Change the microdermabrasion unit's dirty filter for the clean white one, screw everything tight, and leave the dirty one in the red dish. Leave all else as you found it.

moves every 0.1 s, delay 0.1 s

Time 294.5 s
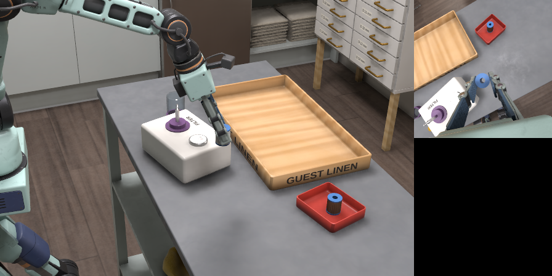C532 R507694578539592505515499401033e402602546

R475497545501490500500e493499496
R475497545501490500500e494499498
R474497547501490500500e497500498
R475497546501490500500
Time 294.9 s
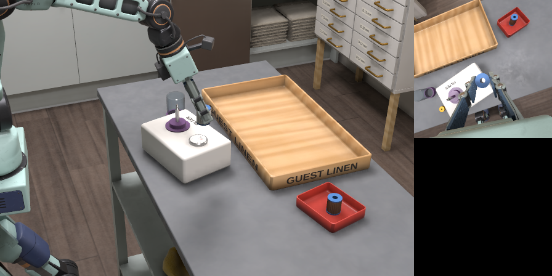C532 R497693595538592510528499404033e399602545

R475497546501490500500
R475497544501492500500
R479498537501495500500
R483500530500497500500
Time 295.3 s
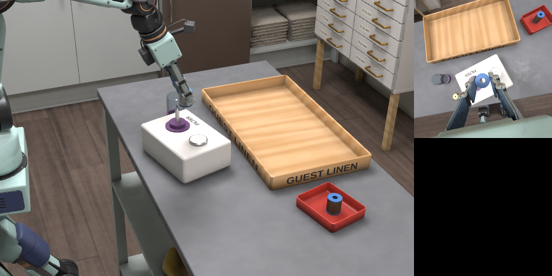C532 R486691615537592516540500408033e398600548

R489505521
R493510513
R496508506
hold
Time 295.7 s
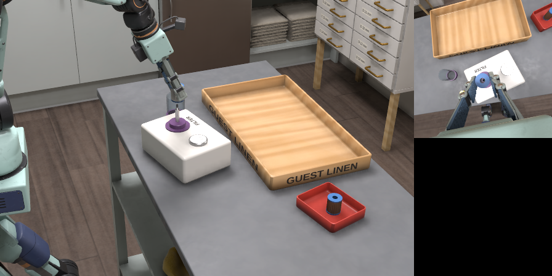C532 R482694623537592516541500409033e398599554

hold
hold
R501509500
R500518500
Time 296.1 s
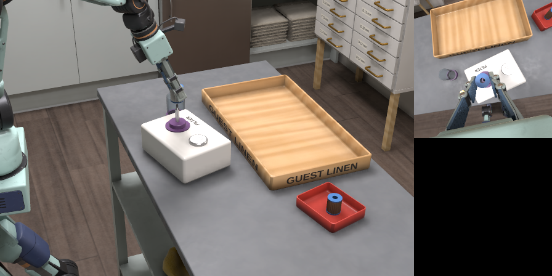C532 R482695623537592516541500409033e398599554

R500521500e504499508
R500520500
R500519500
R499518500
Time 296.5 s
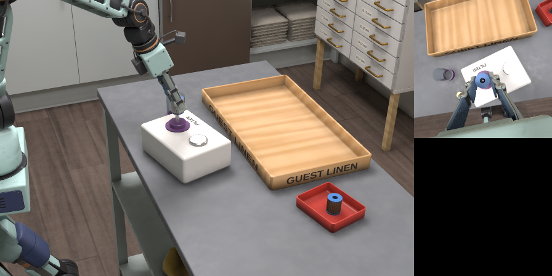C532 R482704623537592516541500409033e401599557

R499515500
R500512500
R500507499
R500502500
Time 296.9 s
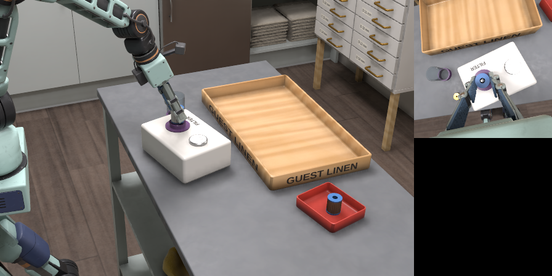C532 R482710623537592517541500409033e404599559

hold
hold
R500500500500500500519
hold
hold
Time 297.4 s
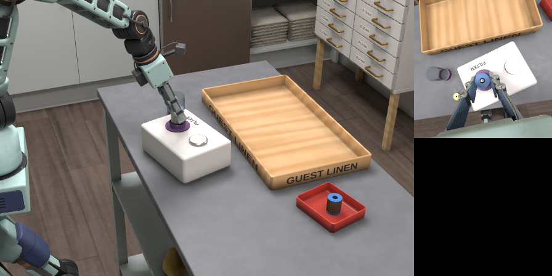C532 R482710623537592517541500409033e404599559

hold
hold
hold
R500493500
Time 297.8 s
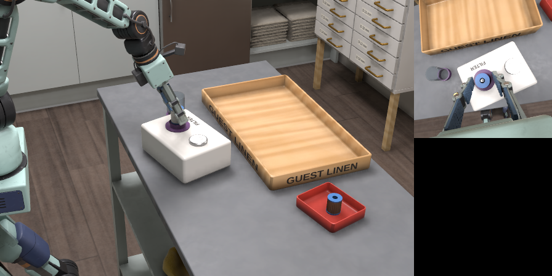C532 R482710623537592517541500409052e404599559

R500480500
R500471500
R499470501500500501500
R496476506499499502500
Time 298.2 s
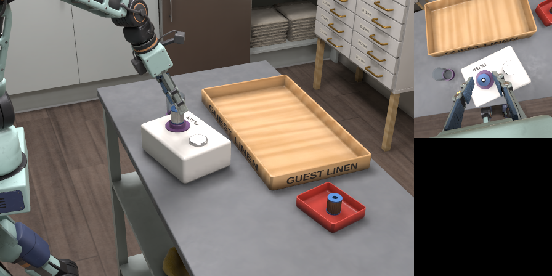C532 R482701623537592516541500409052e400598557

R490488513497498504500
R483500522496496506500
R477509529495495508500
R473515533494494510500
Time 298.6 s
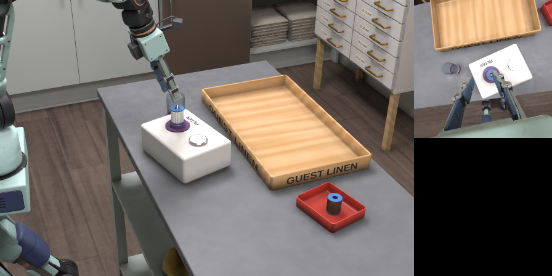C532 R476697630529595514545499411052e401599558

R472518535493494510500
R473522534493494510500
R475529530494494511500
R481537524495494511500
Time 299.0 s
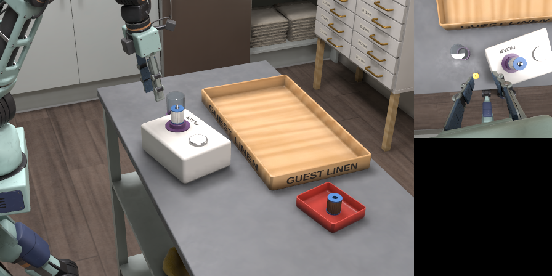C532 R463708647511599504554498416052e421606570

R489542514496494509500
R493541507497495507500
R497534503
R499521501500499501500
